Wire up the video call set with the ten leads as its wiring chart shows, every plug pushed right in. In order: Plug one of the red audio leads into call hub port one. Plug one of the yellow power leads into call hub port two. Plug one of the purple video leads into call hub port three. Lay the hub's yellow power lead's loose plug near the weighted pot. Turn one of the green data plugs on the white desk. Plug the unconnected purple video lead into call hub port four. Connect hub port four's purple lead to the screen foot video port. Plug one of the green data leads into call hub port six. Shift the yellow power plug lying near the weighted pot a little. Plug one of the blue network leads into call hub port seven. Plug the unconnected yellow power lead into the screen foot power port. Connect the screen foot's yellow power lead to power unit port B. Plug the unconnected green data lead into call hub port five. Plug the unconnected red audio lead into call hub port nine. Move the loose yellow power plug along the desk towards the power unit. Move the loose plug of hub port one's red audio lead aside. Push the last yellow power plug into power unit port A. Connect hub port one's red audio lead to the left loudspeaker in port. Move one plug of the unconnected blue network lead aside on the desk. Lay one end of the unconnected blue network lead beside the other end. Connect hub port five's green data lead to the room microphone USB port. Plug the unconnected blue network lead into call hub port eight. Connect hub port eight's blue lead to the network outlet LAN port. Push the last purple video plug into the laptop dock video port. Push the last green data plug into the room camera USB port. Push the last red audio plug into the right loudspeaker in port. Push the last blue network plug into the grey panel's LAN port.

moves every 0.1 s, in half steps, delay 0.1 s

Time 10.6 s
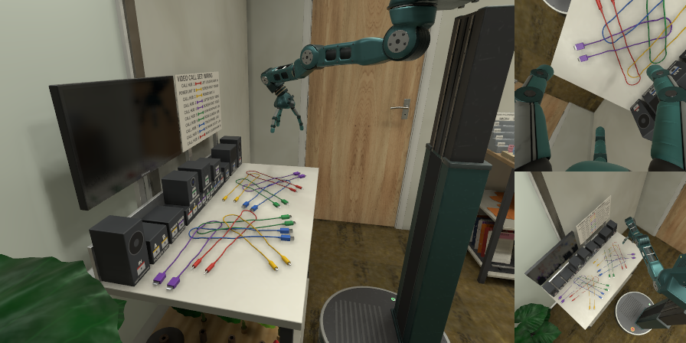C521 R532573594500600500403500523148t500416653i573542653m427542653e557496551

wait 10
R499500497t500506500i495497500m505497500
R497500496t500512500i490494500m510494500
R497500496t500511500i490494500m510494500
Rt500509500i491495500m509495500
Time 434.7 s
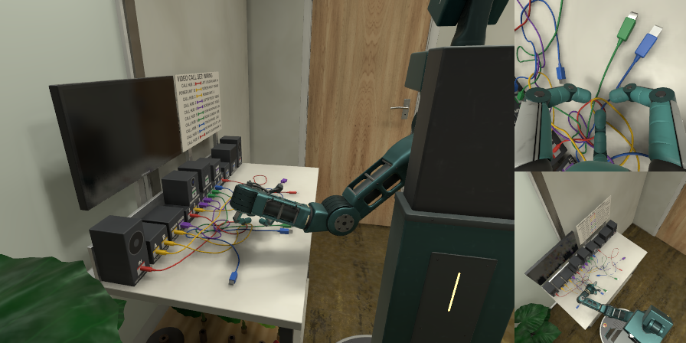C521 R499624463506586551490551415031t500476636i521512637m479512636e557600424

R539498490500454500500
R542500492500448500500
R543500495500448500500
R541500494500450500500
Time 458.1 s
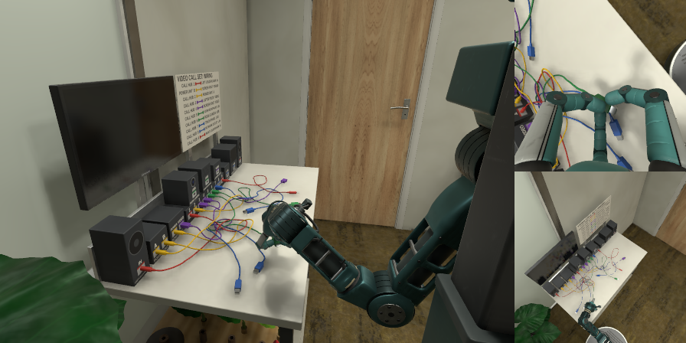C521 R513622428496586551506551414008t500499629i515509635m483510637e569619370

hold
hold
hold
hold
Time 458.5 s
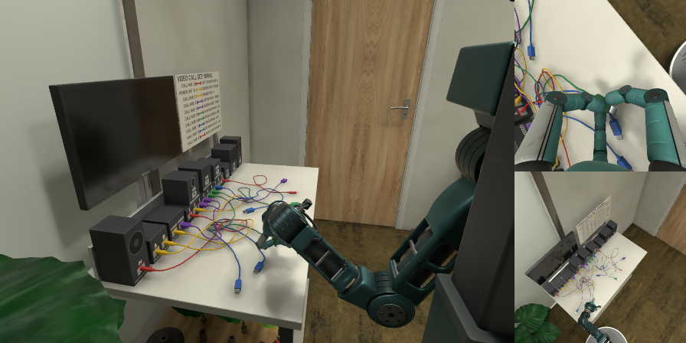C521 R513622428496586551506551414008t500499629i515509635m483510637e569619370

R501502503500508500500
R501504507500516500500
R501508512500528500500
R502512519500542500500
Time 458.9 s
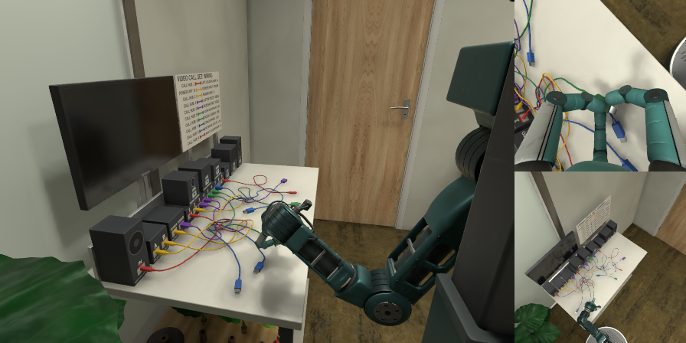C521 R514622429501586551499551414008t500499629i515509635m483510637e567618370

R501514521500548500500
R500516522500550500500
R502520519500544500500
R502522514500534500500
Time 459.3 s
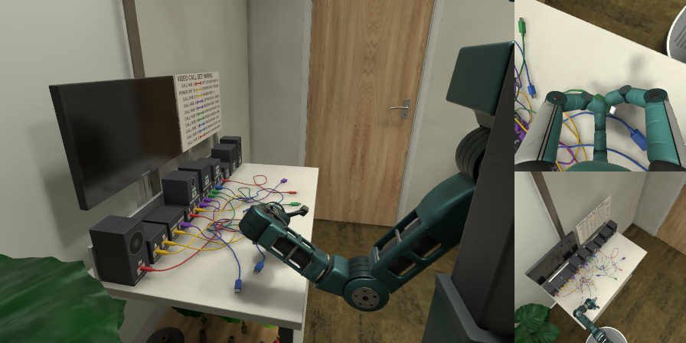C521 R514626433519586548469552420008t500499629i515509635m483510637e557613374

R502526510500520500500
R500528504500508500500
R500524500
R500516500
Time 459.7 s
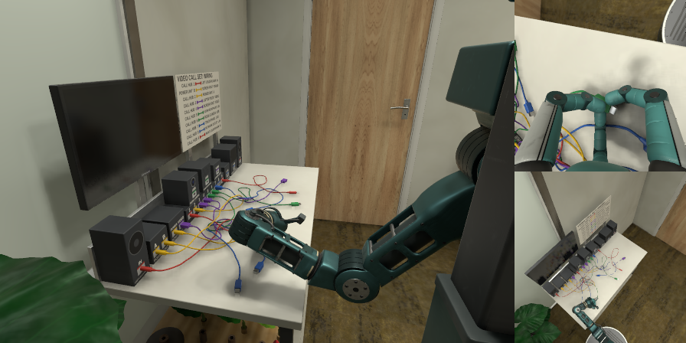C521 R515632435525586545458552425008t500499629i515509635m483510637e553610377

hold
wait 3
Rt500498501i487492490m515491488
Rt500489504i494497495m508496493
Rt500479507i504502500m498501498
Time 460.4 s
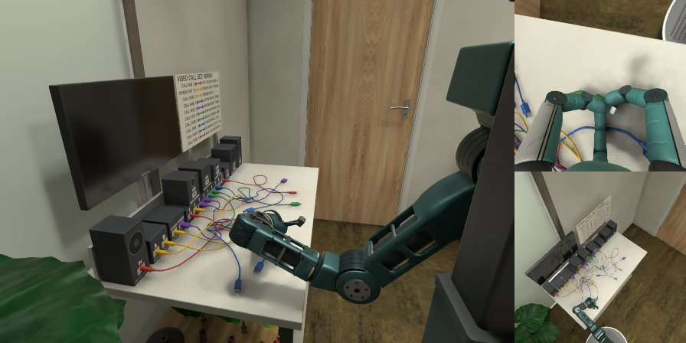C521 R515633435525586545459552425009t500499629i515509635m483510637e554610376

Rt500479506i507504501m495503500
Ri508504502m494504501
Ri505503501
Rm498501500
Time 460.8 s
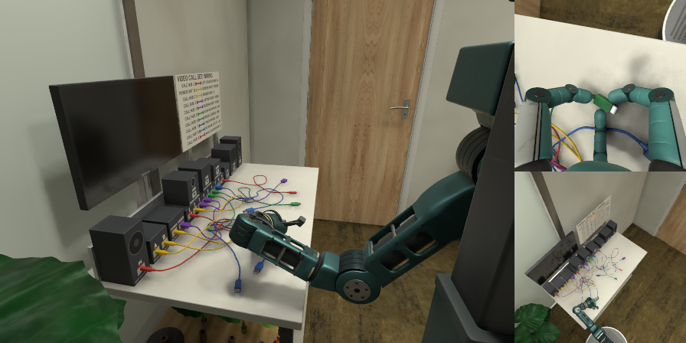C521 R515633435525586545459552425031t500476636i520512636m479512636e554610376

hold
Ri499500500
hold
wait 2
R501496498
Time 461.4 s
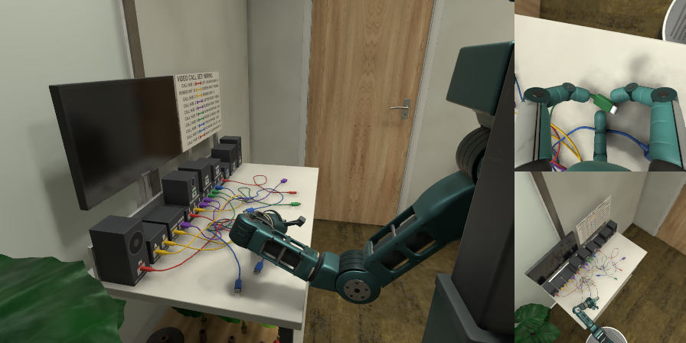C521 R515633435525586545459552425034t500475637i522513636m478513636e554610376

R499488497
R496476494
R494464490
R492462485
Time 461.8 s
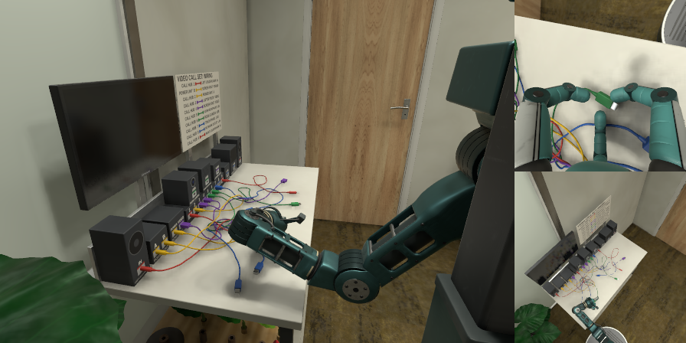C521 R514629434525586545459552425034t500475637i522513636m478513636e553610376

R491470482
R493480487
hold
hold
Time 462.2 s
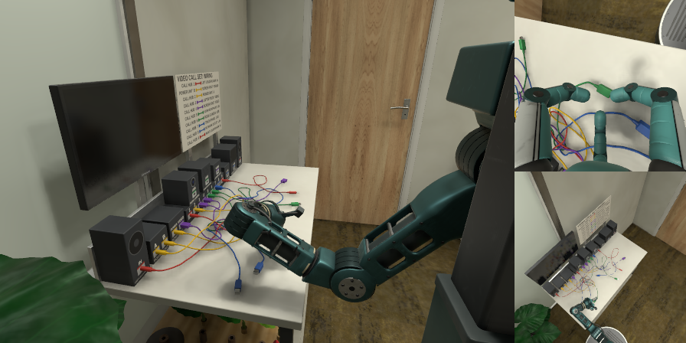C521 R513624431525586545459552425034t500475637i522513636m478513636e550608375

hold
B503500500
B510500500
B521500500
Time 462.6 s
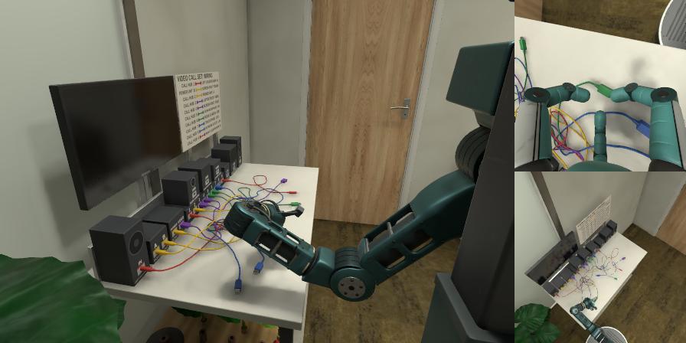C521 R513624432525586545459552425034t500475637i522513636m478513636e550608376

B532500500
B542500500
B550500499
B557500499
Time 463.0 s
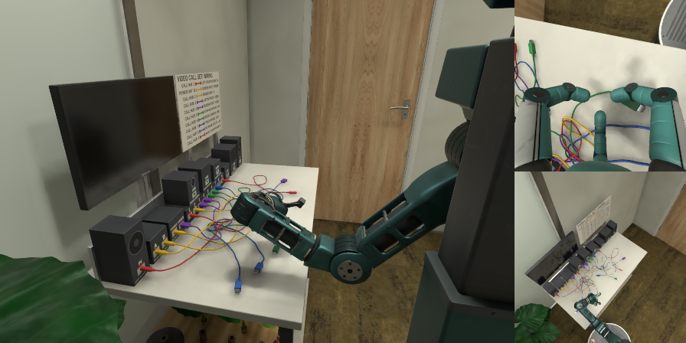C521 R516624447525586545459552425034t500475637i522513636m478513636e553608388

B562500499
B564500500
B565500500
B564500499
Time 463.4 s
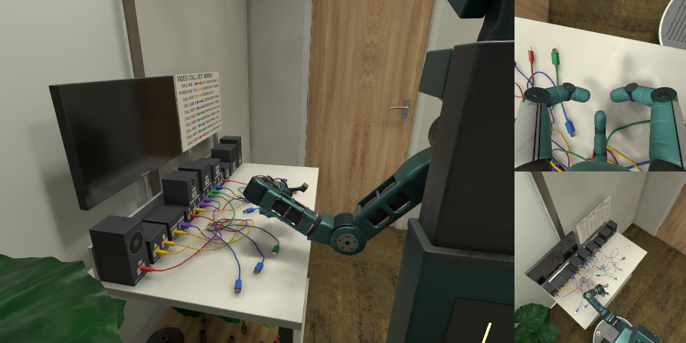C521 R523624474525586545459552425034t500475637i522513636m478513636e559608414

B561500499
B556500499
B550500500
B542500500
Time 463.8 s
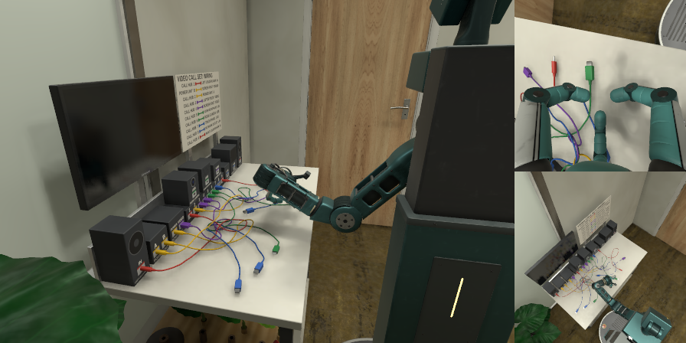C521 R529624499525586545458551425034t500475637i522513636m478513636e566608441

B532500500
B521500500
B510500500
hold
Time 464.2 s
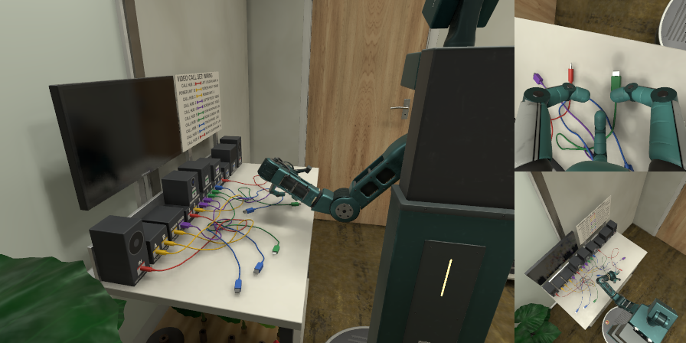C521 R532624512525586545458551425034t500475637i522513636m478513636e569608455

hold
hold
hold
R500498500500500509500t500501500i499500500
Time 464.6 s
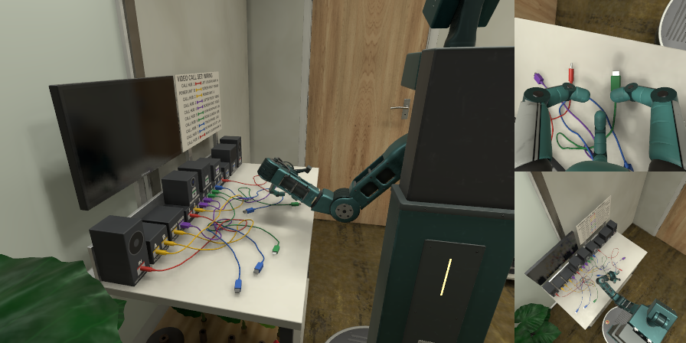C521 R532624511525586545458552425034t500475637i522513636m478513636e569608456

R501494494502500519500t500505500i496498500m504498500
R503490490503500533500
R503488486504500545500t500504500i496498500m504498500
R503490486501500550500t500499500i499500500m500500501
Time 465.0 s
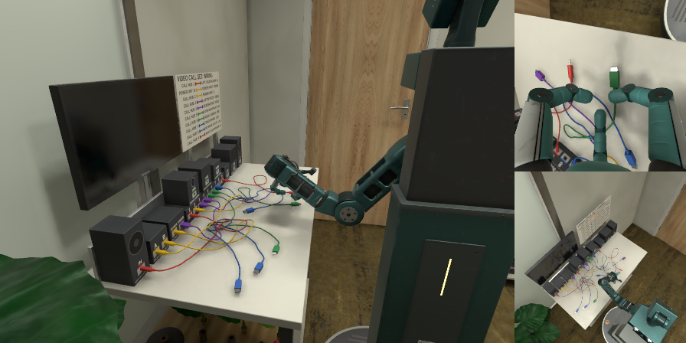C521 R531622510508588547449544426027t500479637i519511636m481511636e572610455

R502492483500500552500t500504497i493496496m507496496
R501492480500502552500t500501500i499499500m502499500
R500494478498502553500t500504498i494497497m506497497
R498496477493504553500t500509495i488493492m512493492
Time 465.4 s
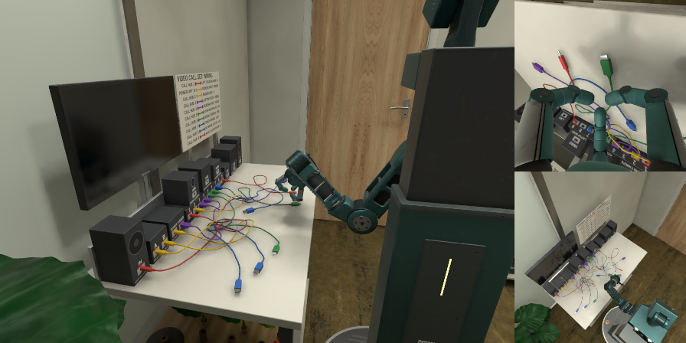C521 R531620506474584547436521427019t500481635i515509635m485509635e582616452

R498498477489504553500t500500501i502501502m499501502
R498500474487506552500m495503504
R498500474483508550500
R496498473480508548500
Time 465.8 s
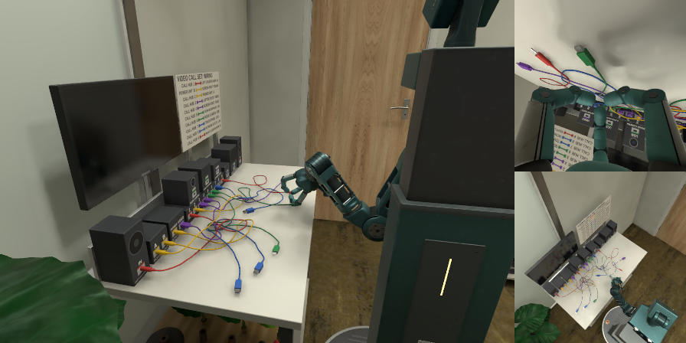C521 R529620500444571543431488429017t500483636i514508636m486508635e594621449

R497498471479510545500
R497496471475512544500
R495492470471512544500
R495488470467514542500
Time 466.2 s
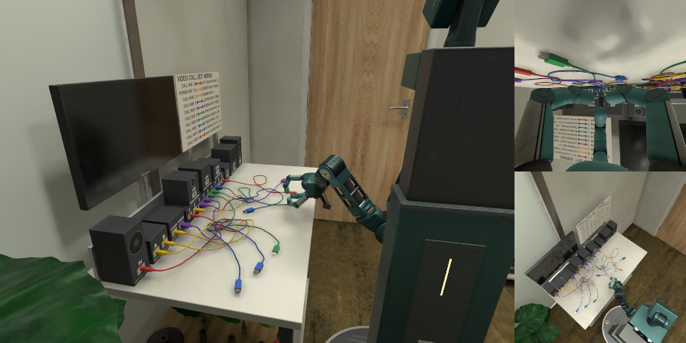C521 R528618494425555538435453440021t500482636i516509637m484509636e604624447

R495486470467514539500
R495486470464514535500
R495484470463514533500
R495484470462516530500
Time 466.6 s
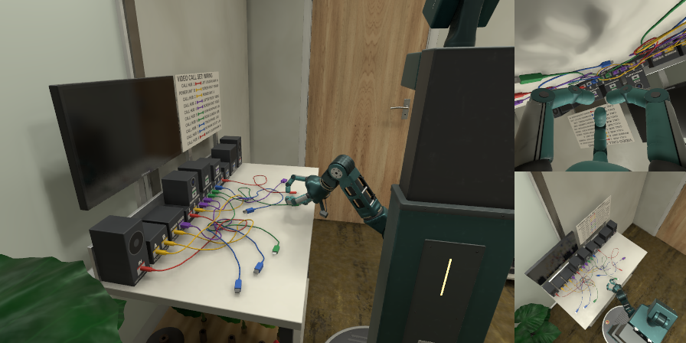C521 R526615487415540534448423463021t500482636i516509637m484509636e609625445

R494486472461516527500
R492490471458516526500
R493492470456516525500
R493494470453516521500
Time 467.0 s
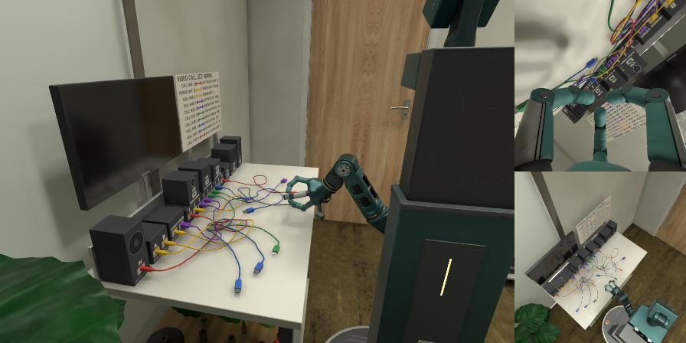C521 R525612480412533535464407496021t500482636i516509637m484509636e611625445

R493498470452518518500
R493504470453518517500
R493508470452516514500
R494510472452516511500
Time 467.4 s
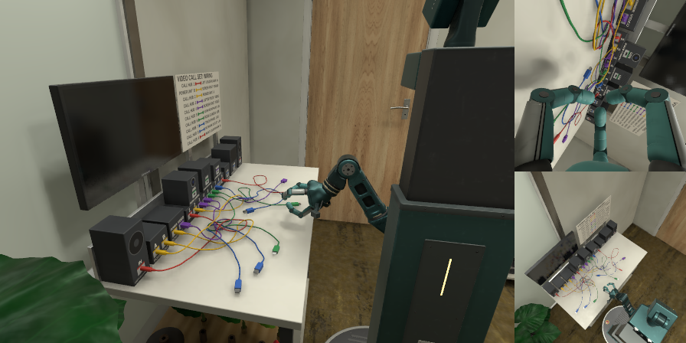C521 R523612473412533535479408533021t500482636i516509637m484509636e612625444

R494512472451516509500
R492514471452514507500
R493512470451514504500
R493506470448514500500
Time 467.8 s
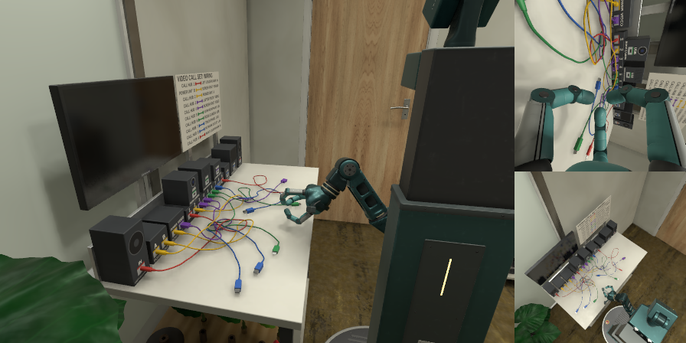C521 R522615467414540532490426566021t500482636i516509637m484509636e613625444

R492502471447514498500
R491500473448514496500
R494500472450512492500
R494500472452510489500
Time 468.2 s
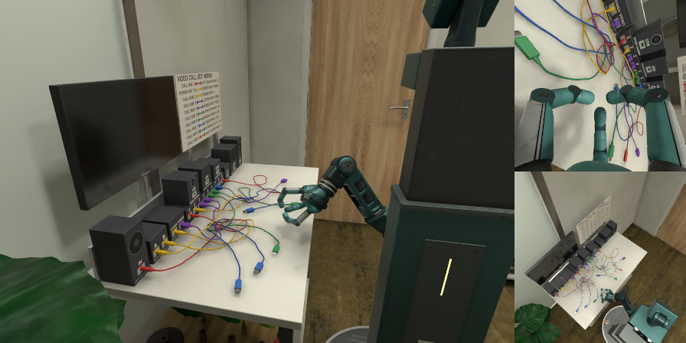C521 R520616460419553523498458591021t500482636i516509637m484509636e610625445

R493502474452510484500
R490500475451508482500
R491500473450506479500
R491502473452506475500
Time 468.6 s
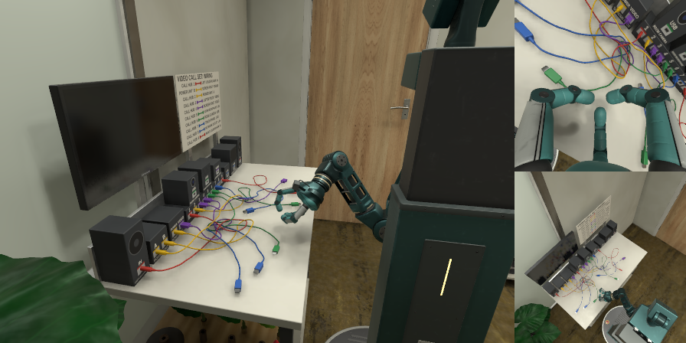C521 R519616453427568506502494600021t500482636i516509637m484509636e603624449

R492502476454504472500
R493502478457502469500
R492502480460500468500
R491502482461500467500
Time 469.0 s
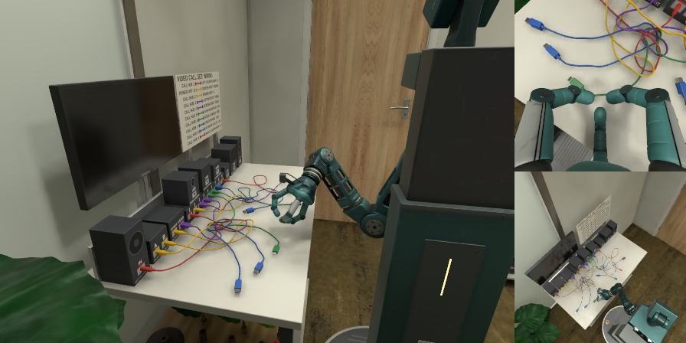C521 R517617447444581482507527596021t500482636i516509637m484509636e595621453

R491502482462498465500
R493504483463498463500
R492508485465498462500
R493520487470496467500
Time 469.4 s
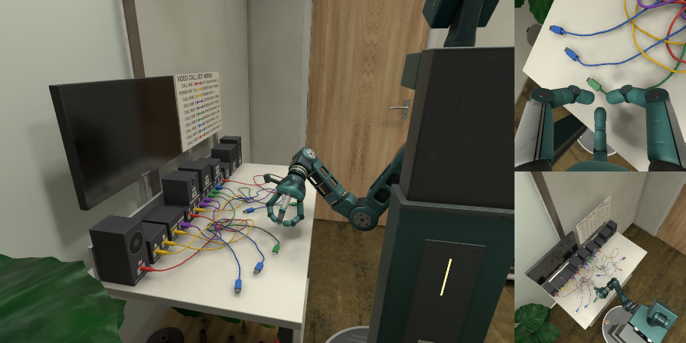C521 R516618443467584457517550585021t500482636i516509637m484509636e587617458

R496532491478496473500
R497536496488500485500
R500530500496500495500
R502518501500500500500
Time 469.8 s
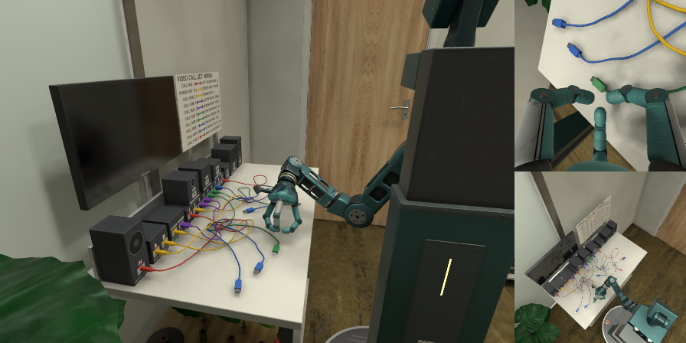C521 R516625441482581444525558577021t500482636i516509637m484509636e584616460

hold
hold
hold
R497508489
R494516481
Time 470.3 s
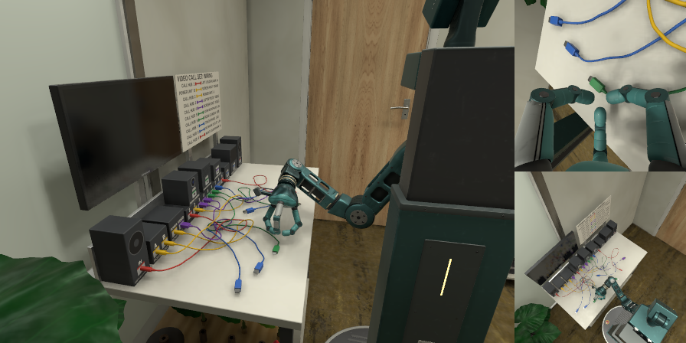C521 R516626441482581445525558577021t500482636i516509637m484509636e584616459

R494526477
R495530479500498500500
R496526487
R498516495t500503500i497498500m502499500
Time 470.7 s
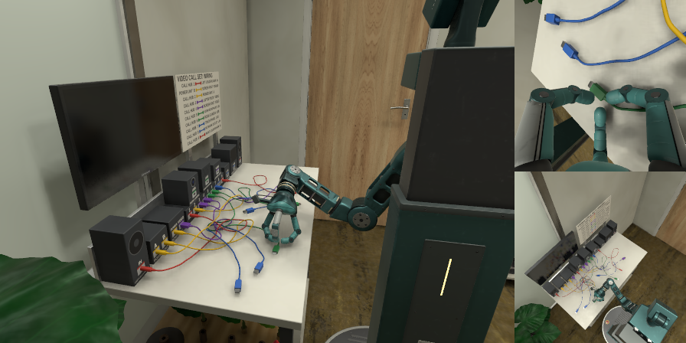C521 R514631437483581445524558578021t500482636i516509637m484509636e585617457

R500508500t500506500i495497500m504498500
R502506501
R501504498t500505500i495497500m504498500
R499502497t500504500i495497500m504498500
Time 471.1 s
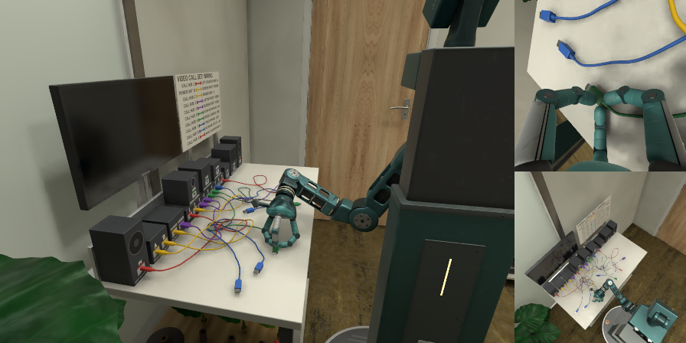C521 R514633436483581445524558578012t500487636i512507637m487508636e586617456

R498502495t500504500i495497499m504498500
R498502495t500504500i495497499m504498500
R498502495t500502498i496498496m503498497
Rt500506495i489494490m510494492
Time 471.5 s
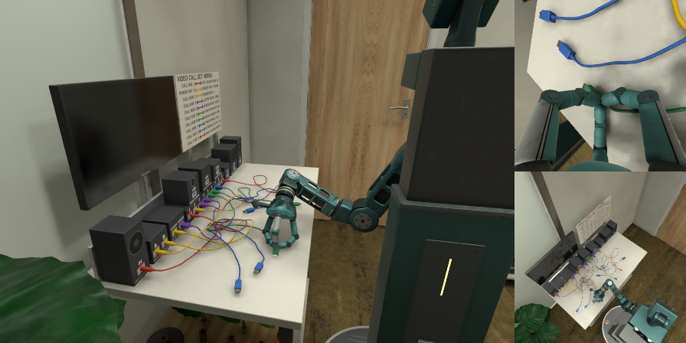C521 R514634435483581445524558578005t500491637i509505638m489506637e586617456

Rt500509492i484491484m515491486
Rt500510493i483490485m516491486
hold
hold
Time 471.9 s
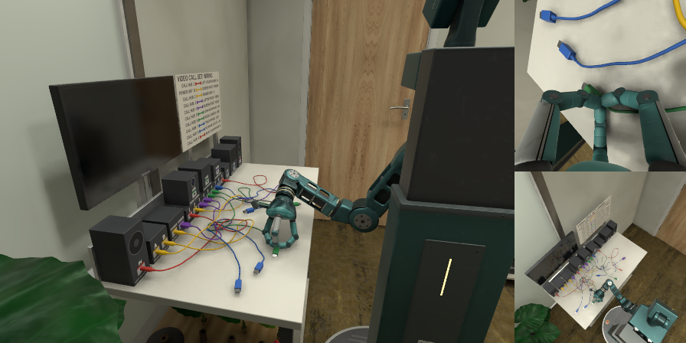C521 R514634435483582445524558578001t500494634i508505636m490506636e586617456

R498492499m516491486
R498480499
R498462504500502500500
R496450512500508500500t500509493
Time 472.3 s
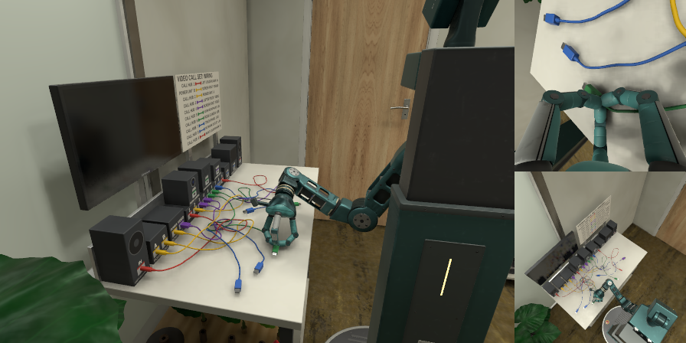C521 R514631435483582445525558578001t500494634i508505637m490506636e585617456

R485450535499520502500i482490484
R471454557499532502500
R462460575499540502500
R457466584499548502500
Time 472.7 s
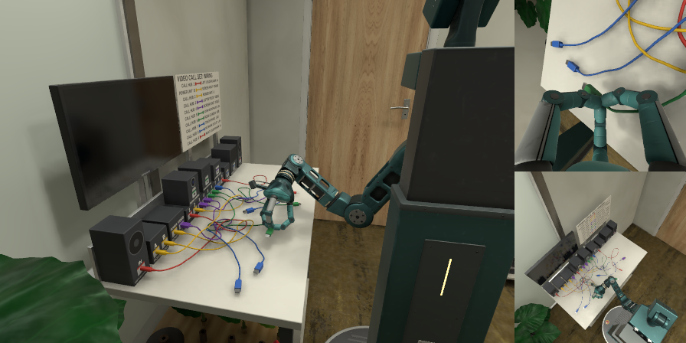C521 R509620444472581448538558572001t500494634i508505637m490506636e583615460

R455470589499552502500m517490485
R455472589498552504500
R452476590500552504500
R452480590501552503500
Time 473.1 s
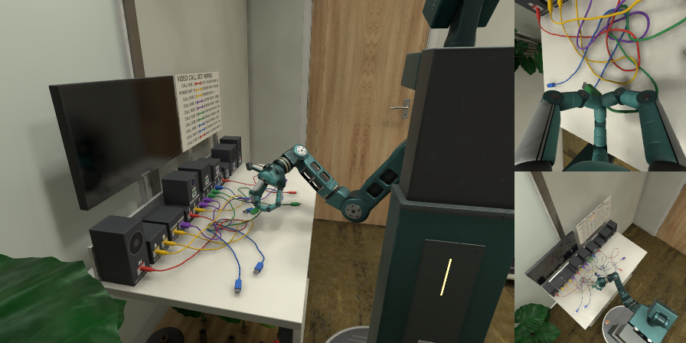C521 R498614464454580462561560552001t500494634i508505637m490506636e583614465

R452484590499552502500m517490485
R452486590501552503500
R451488592501554503500
R450490594501556503500
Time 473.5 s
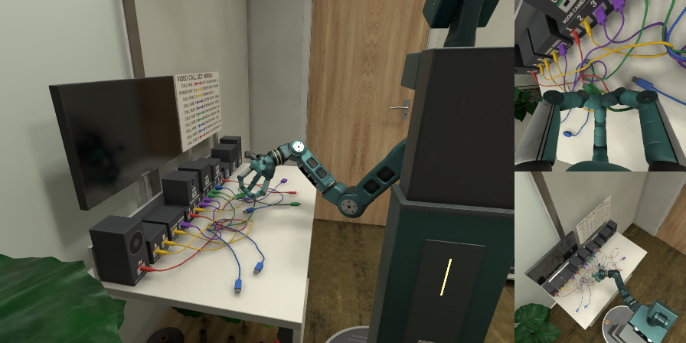C521 R488610485442579482575561524001t500494634i508505637m491505637e581611468

R447494594501556503500
R446500592501554503500
R447504578501546503500
R446508562501536503500
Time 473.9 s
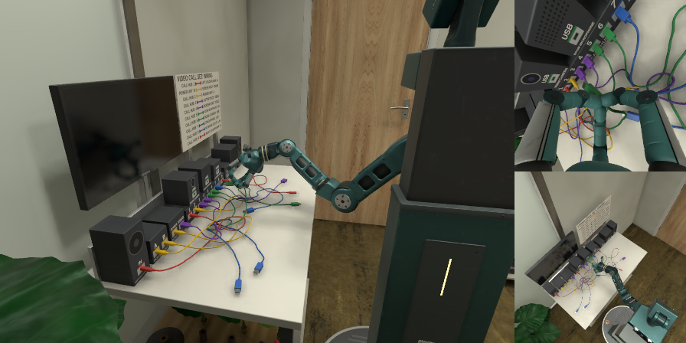C521 R476609506438578506578562492001t500494634i508505637m491505637e575607470

R445512542502522501500
R446514522
R459512510502502501500
R474508502
